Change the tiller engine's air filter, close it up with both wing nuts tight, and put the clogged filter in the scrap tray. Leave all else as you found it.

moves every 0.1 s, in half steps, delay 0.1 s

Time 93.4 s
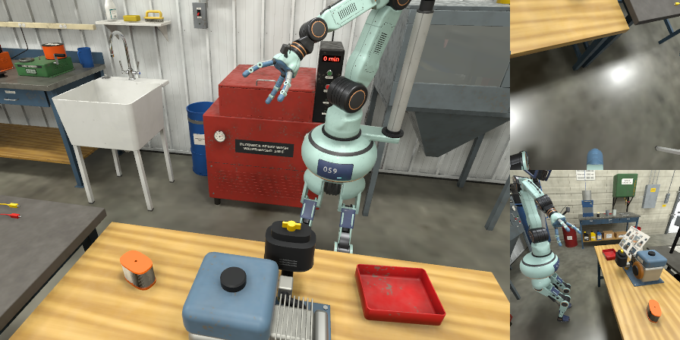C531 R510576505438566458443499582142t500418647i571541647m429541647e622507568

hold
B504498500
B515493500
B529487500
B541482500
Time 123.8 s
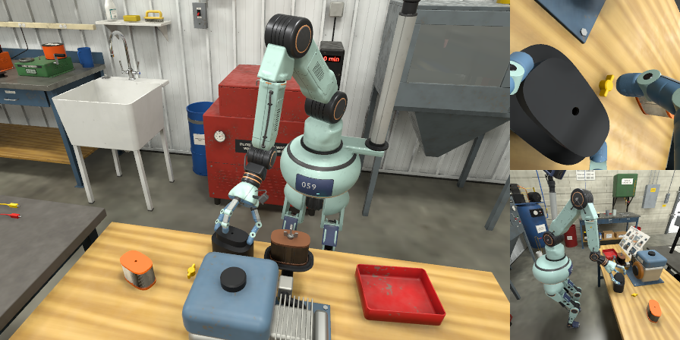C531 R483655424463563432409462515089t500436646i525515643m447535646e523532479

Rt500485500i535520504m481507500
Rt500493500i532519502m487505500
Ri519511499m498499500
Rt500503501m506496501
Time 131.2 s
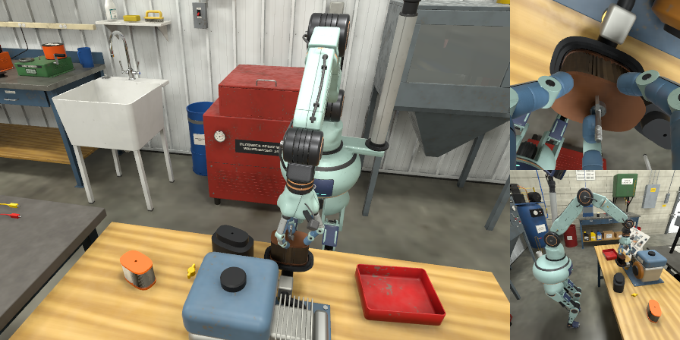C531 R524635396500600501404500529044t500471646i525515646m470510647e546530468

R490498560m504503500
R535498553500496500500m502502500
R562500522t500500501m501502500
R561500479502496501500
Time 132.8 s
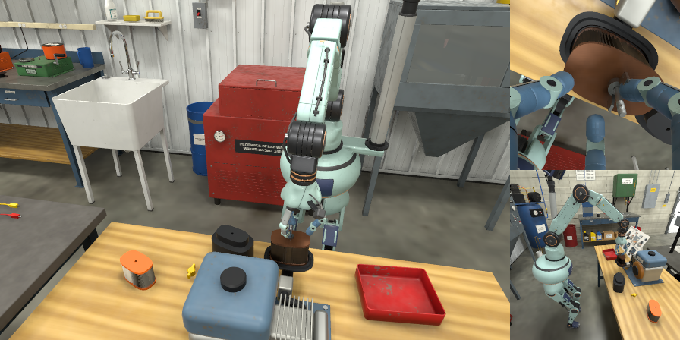C531 R529634402500600500402500520043t500471647i522520646m475515647e549525472

R440500493500496500500i501498500
R442500532497496501500m504502500
R476500556498496499500m505507500
R516500557500496500500
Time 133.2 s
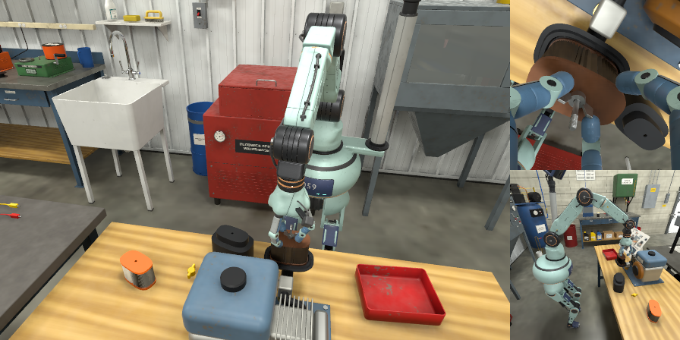C531 R519634399500600500402500518043t500471647i525514646m473513647e544529470

R532500520m501501500
R527498477t500501499
R513500468
hold
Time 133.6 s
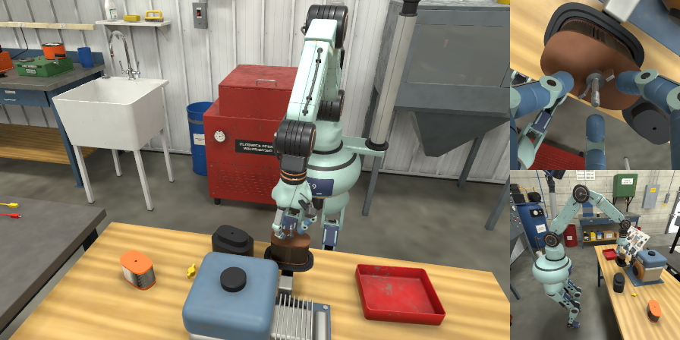C531 R524634403500600500401500516042t500471647i525514646m475515647e546526473

hold
hold
hold
R485500512
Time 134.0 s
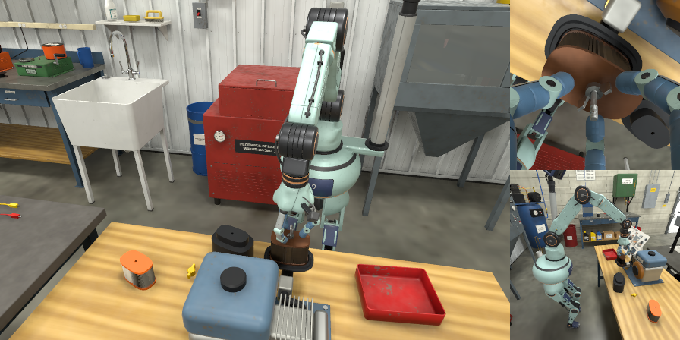C531 R524634402500600500401500516042t500471646i525514646m475515647e546527472

R477500526
R505500529
R544500521500498500500
R551500483500496500500
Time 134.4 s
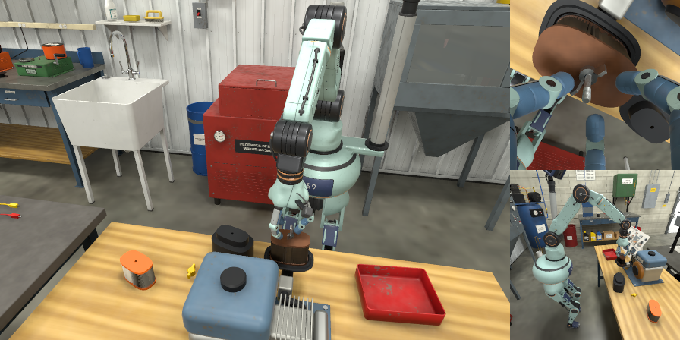C531 R522635406500600500401500516042t500471646i525514646m475515647e546525474

R531500446502496501500
R490502437i501496500
R456502453501496498500i502495500
R440500498498496499500
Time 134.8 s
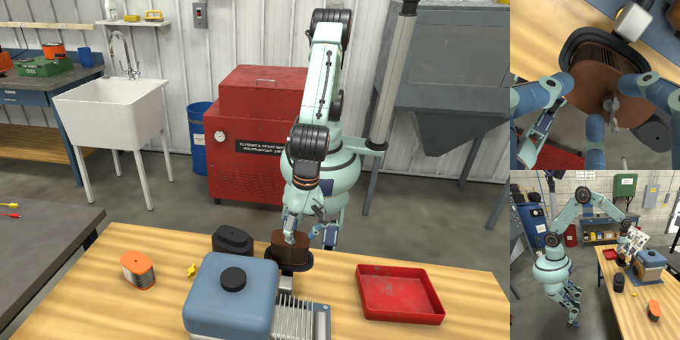C531 R528634398499600501401499514042t500471646i525516647m475514647e548528470

R444500536497496501500m503502499
R482500559498496499500m504504500
R528500558500496500500m502502500
R556500531502496501500m501502500
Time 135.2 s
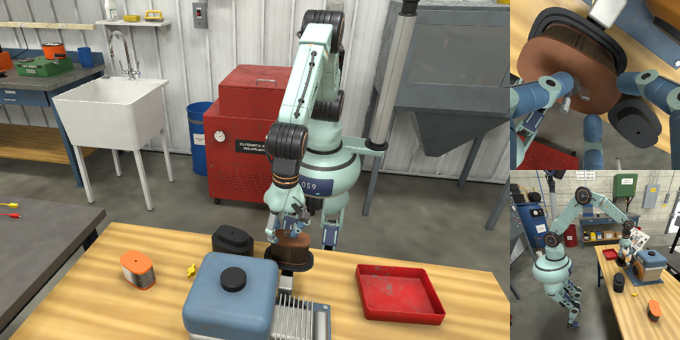C531 R519634402500600499401501511042t500471646i525515647m474512646e544527472

R561498489500496500500
R534500450500496500500
R499502433i501496500
R463502453501496498500i502496500
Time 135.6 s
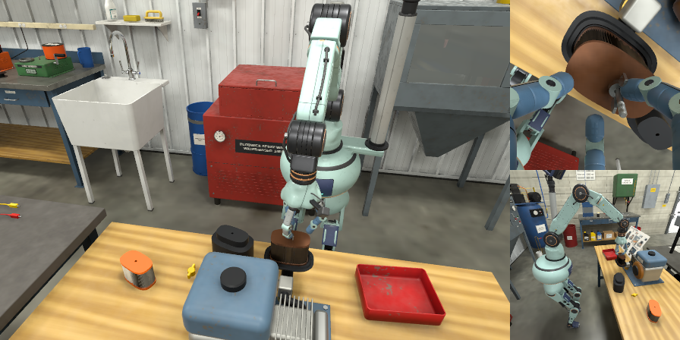C531 R529634402500600500400500509043t500471646i523519647m475514647e549525473

R438500489500496500500i501498500
R445500531497496501500
R473500558498496499500i500499500m505507500
R520498555500496500500m502502500
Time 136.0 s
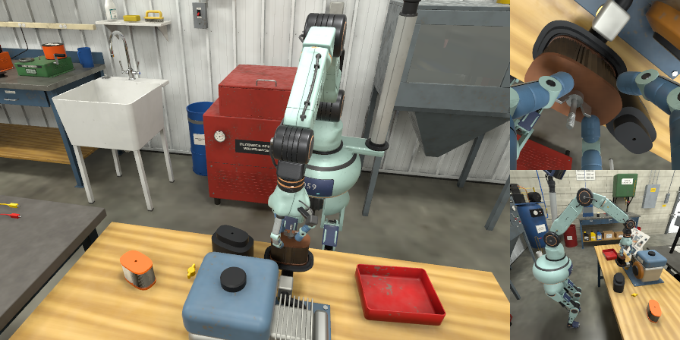C531 R520634399500600500400500506043t500471646i525515647m473513647e544529470

R554500539502496501500
R559498492502496501500t500501500
R542500453500496500500
R503502438500496500500i501497500
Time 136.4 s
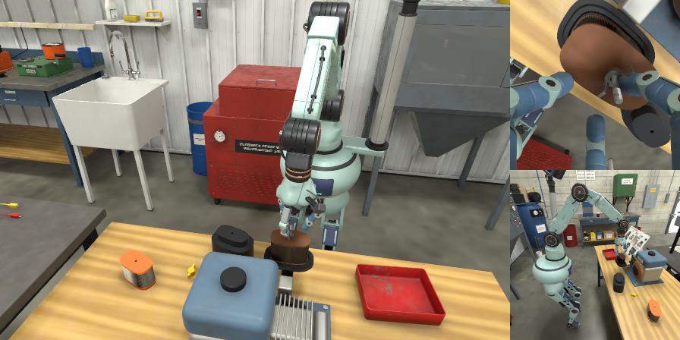C531 R527634406500600500400500504043t500471646i523519647m475515647e548524474

R466502445i502496500
R443500485501496498500i501498500
R439500525498496499500m503502500
R469500554498496499500
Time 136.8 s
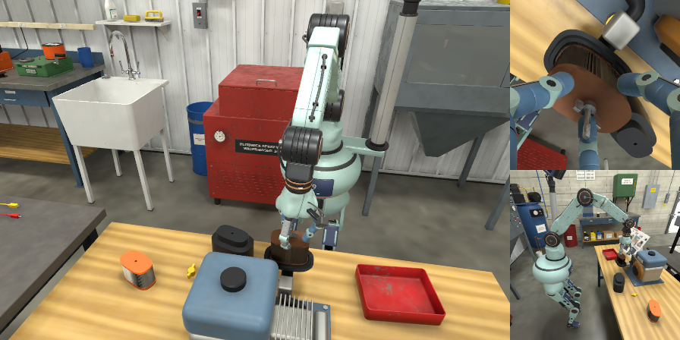C531 R523634397500600501400500501043t500471646i525516647m471509647e546530468

R514498561m502502500
R550500541502496501500m501501500
R564498503
R543500458500496500500
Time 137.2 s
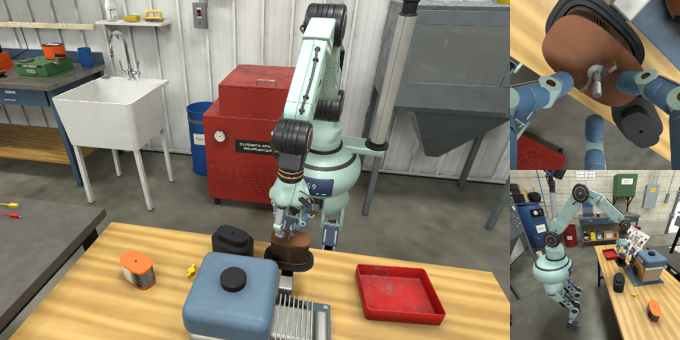C531 R524634407500600500400500499043t500471647i525514647m475515647e547524475

R511502434500496500500i500496500
R470502446500496500500
R442500480500496500500i500498500
R441498522498496499500
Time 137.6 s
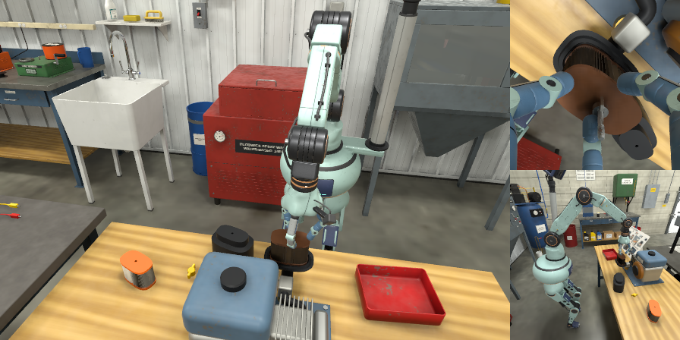C531 R527634397500600501400500497044t500471647i525516647m470509647e547529469

R460500553498496499500m505508500
R509500557500496500500
R548500547502496501500m501500500
R561498505
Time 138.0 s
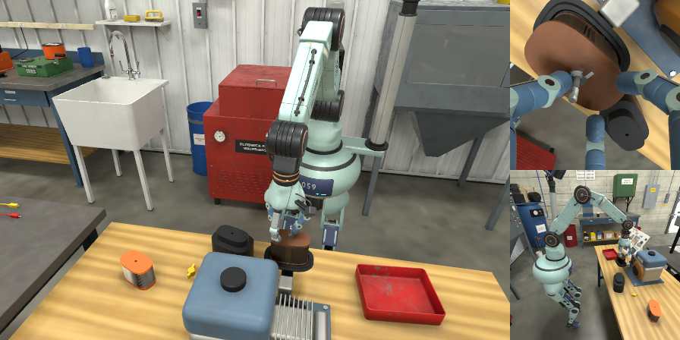C531 R520634404500600500400501494043t500470647i525514647m475515647e545525473

R547498466500496500500
R506502464i501496499
R470502481i504493500
R467500496
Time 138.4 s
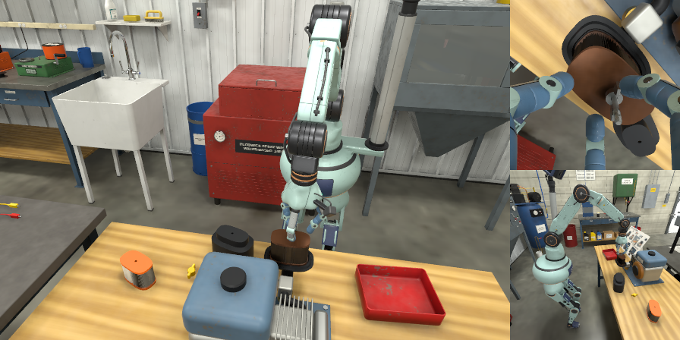C531 R528634402500600500400500492042t500471647i524517647m475514647e548525473

Rm500501500
hold
hold
hold
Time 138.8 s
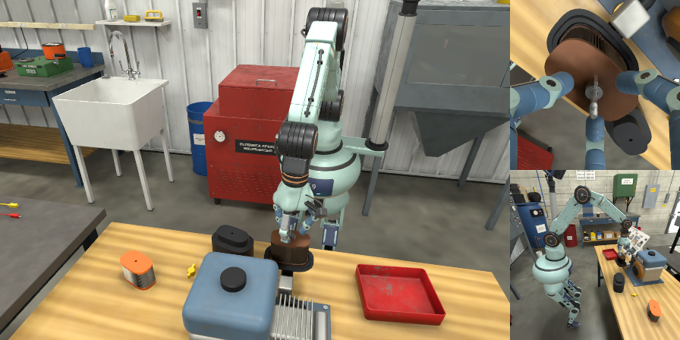C531 R524634402500600500400500492042t500471647i525514647m475515647e546526472

R496504510500512500500t500505500i495498500m505497500
R491506518500522500500
R490504520500516500500t500505500
R492500516t500505500i495497500m505497500
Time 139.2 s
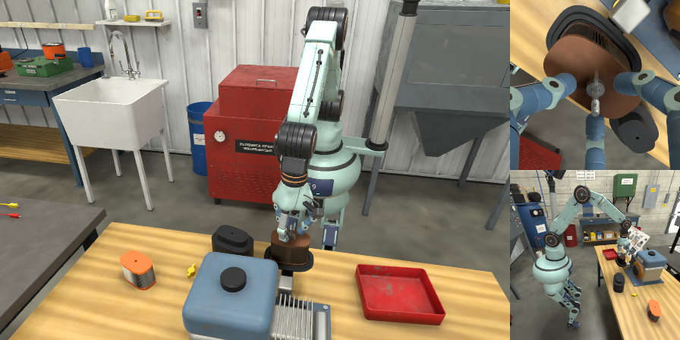C531 R523635403500600500400500500036t500475647i522513647m478513647e546526473

R495500508t500505500i496497500m505497500
Rt500505500i496497500m505497500
Rt500505500i495497500m505497500
Rt500505500i495498500m505497500
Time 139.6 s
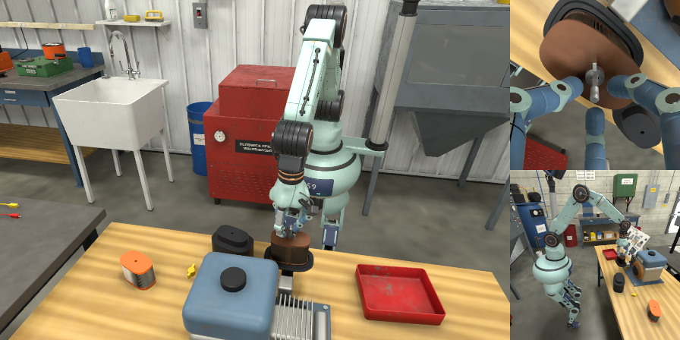C531 R522635405500600500400500502024t500480647i518510647m483510647e546525474

Rt500505500i495498500m505497500
R500500500500496500500t500505500i495497500m505497500
R498500499500478500500t500505500i495497500m505497500
R495500497500458500500t500505500i495497500m505497500
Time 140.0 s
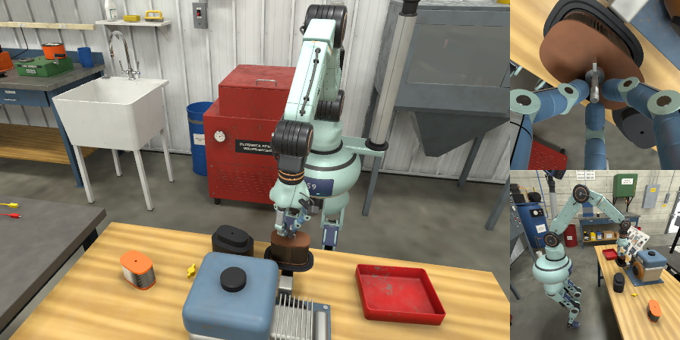C531 R522635405500600500400500501012t500486647i512507647m488507647e546525474

R493500496500450500500t500505500i495497499m506497499
R493500493500444500500t500500499i495497500m505497500
R491500487500422500500t500503499i498499499m502499499
R491500485500398500500t500507496i494497496m507496495
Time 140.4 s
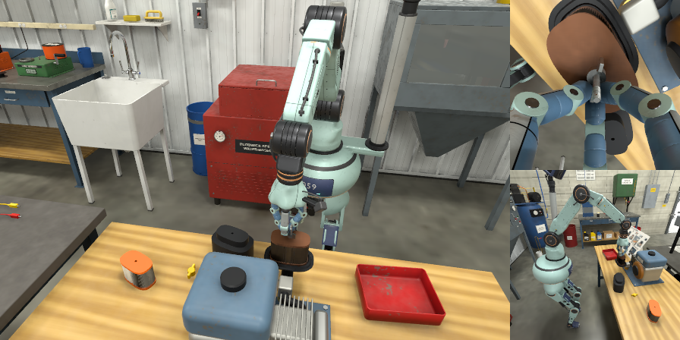C531 R521635405500600500406500465003t500489648i508504647m493504647e545526473

R495498482500388500500t500512494i489494492m512494491
R498498480499386497500t500513493i487493491m514492490
R503498481499388497500
R505496482498386499500
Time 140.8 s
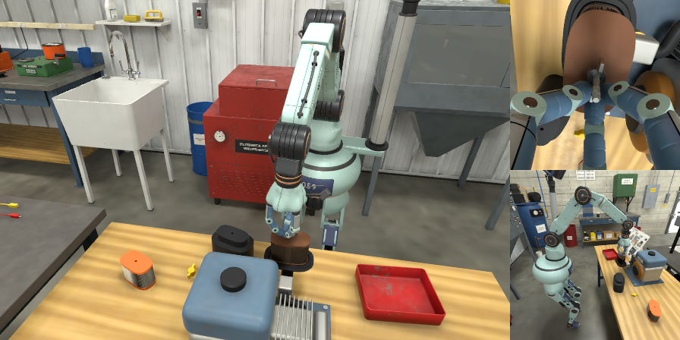C531 R520635401500600500459500409000t500490647i506503646m494503646e545528471

R510496485500386500500
R513496487500386500500
R515496491500388500500t500511495
R516494493498394499500
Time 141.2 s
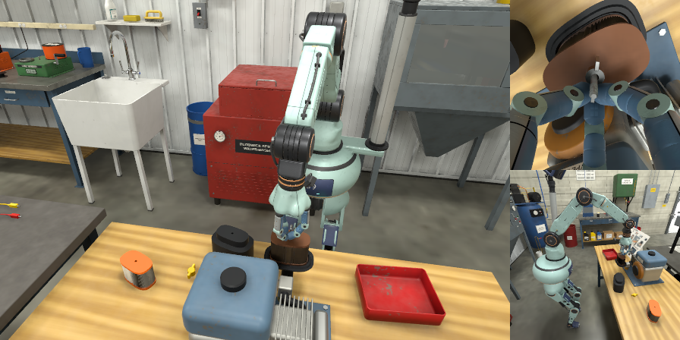C531 R522634398500600500542500409000t500490646i506503646m495502646e545529469

R509490496498436499500
R503484499500478500500
R500478500
R500474500
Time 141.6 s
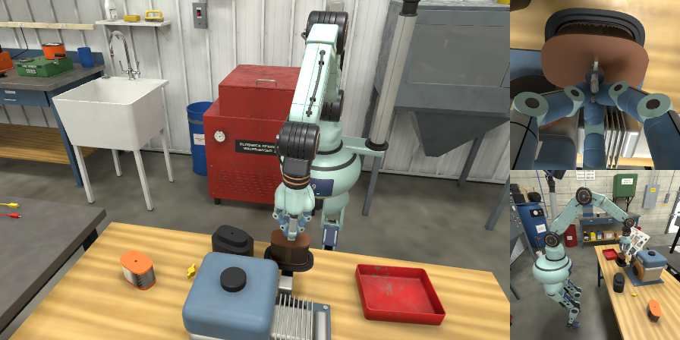C531 R524632397500600500581500442000t500491647i506503646m495502646e546528470

R500472500
R500470500
R500470500
R501472498
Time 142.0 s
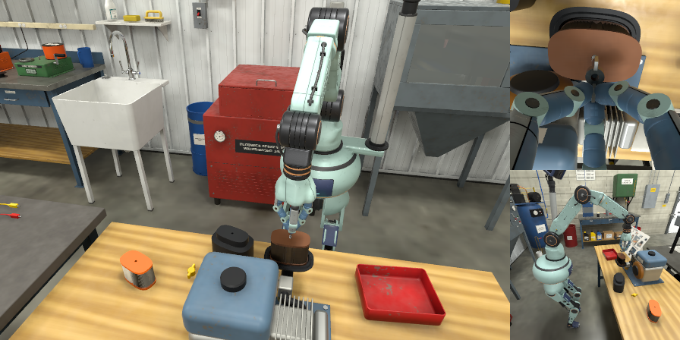C531 R524625397500600500581500442000t500491647i506503646m495502646e547526472

R500482500
hold
hold
hold
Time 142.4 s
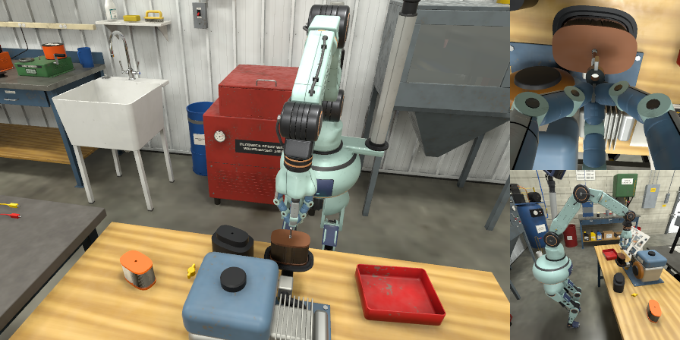C531 R524621397500600500581500442000t500491647i506503646m495502646e547525473

R453510518503510499500
R406520537503522499500
R389524546500528500500t500510495i486493491m514494491
R390524547501530503500
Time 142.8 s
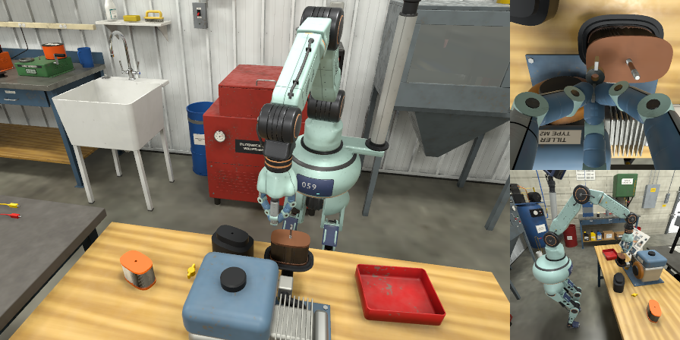C531 R511624402500600501574500433000t500491647i506503646m495502646e543526473

R393528546501530503500
R394534544500530500500m513493492
R398542542500528500500
R402550540501526503500
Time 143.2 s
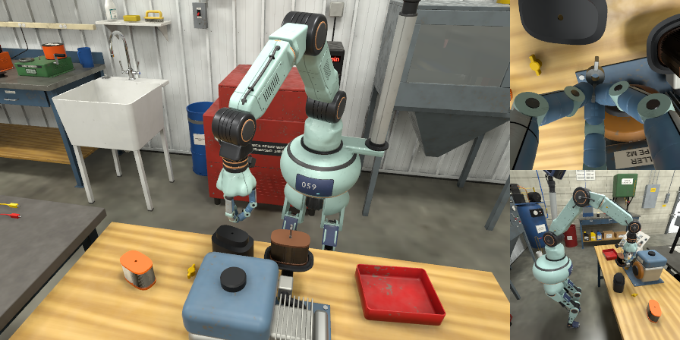C531 R487631412501600501557500418000t500491647i506503646m495503646e532529475

R407558538501526503500
R411566536500524500500
R411574536500524500500
R414578535500524500500
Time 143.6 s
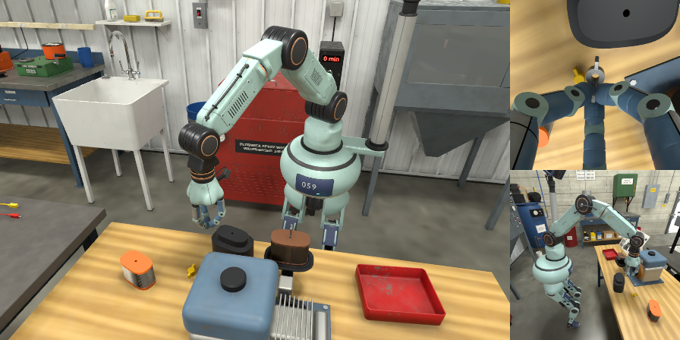C531 R467645420501600501541501409000t500491647i506503646m494502646e520538474

R417578535500520500500
R417580535499520502500
R422578534498518503500
R431578530498516503500
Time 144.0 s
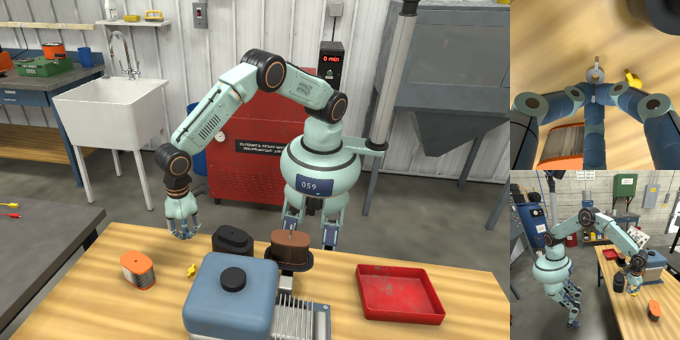C531 R448662427502600501526501403000t500491647i506503646m494502646e506553474

R458574518500510504500
R481568507
R496550500
R500532500t500507497i489495493m510495494
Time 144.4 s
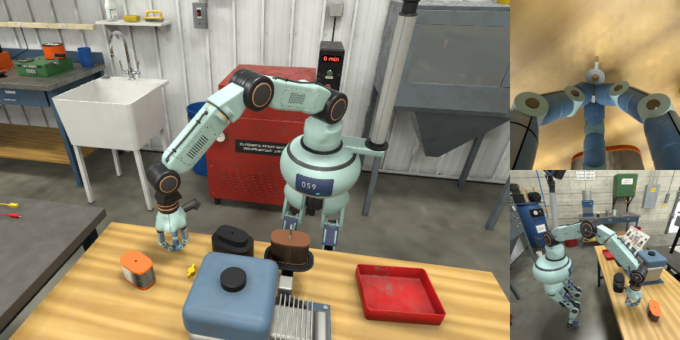C531 R440677431501600501520501402000t500491647i506503646m494502646e498567474

R502516501t500502499i496498498m503498498
Rt500499500i501501500m499501500
Rt500497500i503501500m497502500
Rt500495500i504502500m496502500
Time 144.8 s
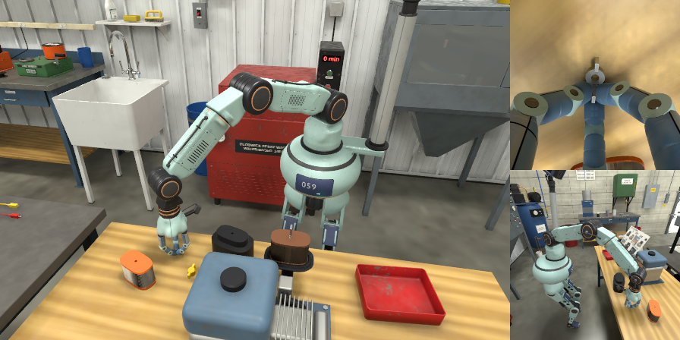C531 R440680431500600501520501402002t500489647i507504646m493503646e497569473

Rt500485499i513507500m488507500
Rt500488499
Rt500493500i509505501m491506501
Rm495503500
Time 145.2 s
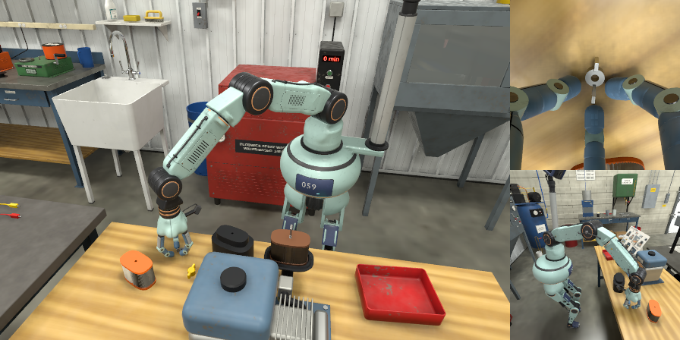C531 R440680431500600501520501402026t500477646i518510646m483509646e497569473

Rm498502500
hold
hold
R501460498
R508422495499502502500t500495500i505503500m495503500
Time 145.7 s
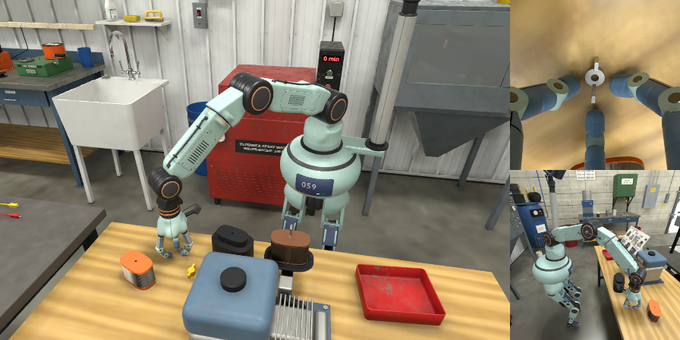C531 R440680431500600501520501402030t500477647i520511647m480511646e497569473

R532406490496512507500t500483500i515509500m485509500
R558410482494526513500t500472500i525515500m475514500
R577408475488538519500t500464500i531518500m468518500
R584410475482546522500t500465500i533519500m467519500
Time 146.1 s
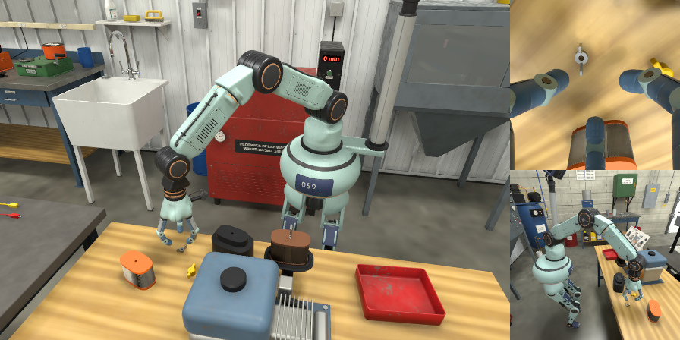C531 R446662428494600498510498401059t500462647i532518647m468519647e506551475

R584410475473550521500t500477499
R584412475465552518500t500486499
R586416476454554513500
R586424476448552507500
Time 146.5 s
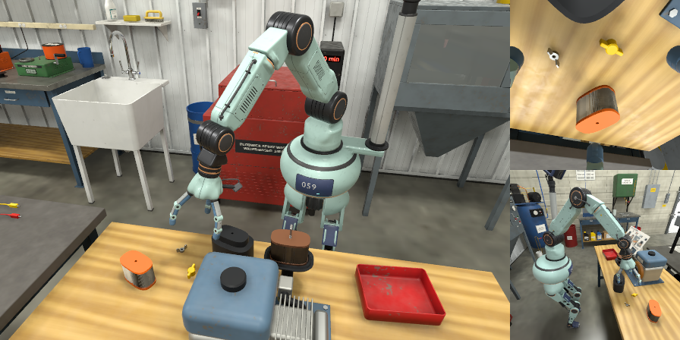C531 R464642423475595483476477406130t500427647i563537647m437537647e526528481

R568446482457538501500
R550468484467526496500t500501500
R540480485474520493500
R539480487474520493500
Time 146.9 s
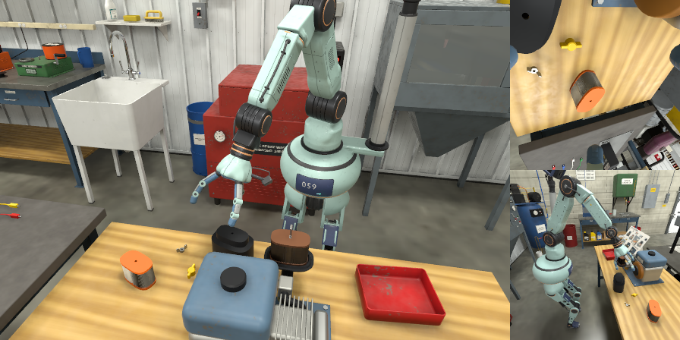C531 R479630418465586462451449429134t500424647i565537647m436537647e540516491

R553480484469520490500
R582478476456526479500
R606482467448528470500
R618490463448522458500
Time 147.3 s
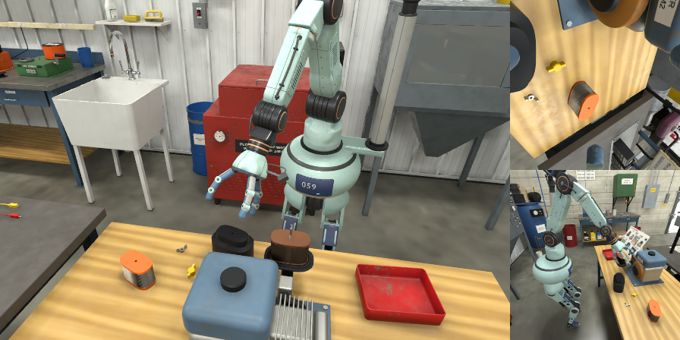C531 R491625414465577448436439454134t500425647i565537647m436537647e546512495

R619500461453514454500
R619504461463508453500
R598504468472502461500
R554502482485498479500
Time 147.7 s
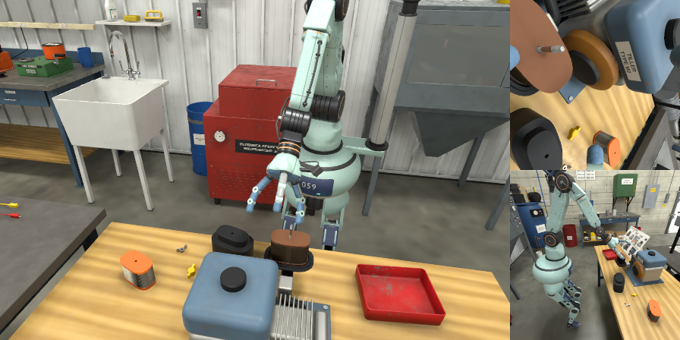C531 R517623406480565427413453483134t500425647i565537647m435537647e551511496

hold
R500502500
hold
hold
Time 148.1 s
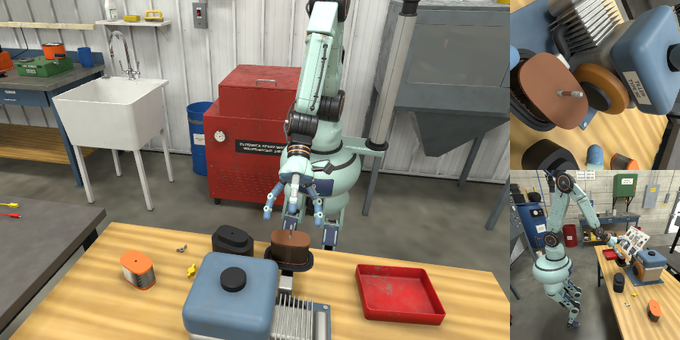C531 R524623403486562423409461485134t500425647i565537647m435537647e552511495

R499520490
R498540480
R497544479
R498536485
